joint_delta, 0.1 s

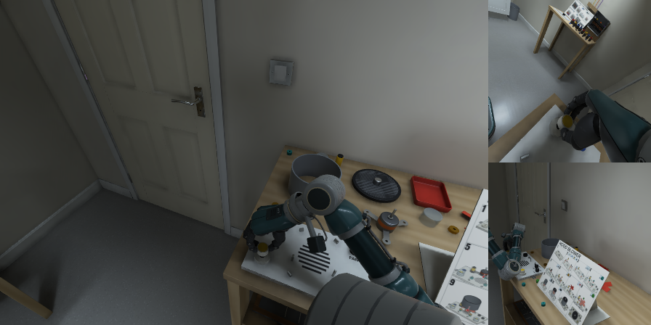R joints -30 30 45 132 75 -89 -37, 293 -327 951, 1 4 -100, 81 59 3, 22, tips 14 29 124, 23 67 125, 6 65 125, -10 43 56, -22 42 51. Torso joints 761. Base. Head -46 40. Camera 109 -66 1493, 53 -55 -64, -72 -69 0

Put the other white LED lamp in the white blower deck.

R502501497496499502498485t501514496i499492498m500494498r500500500l500500500
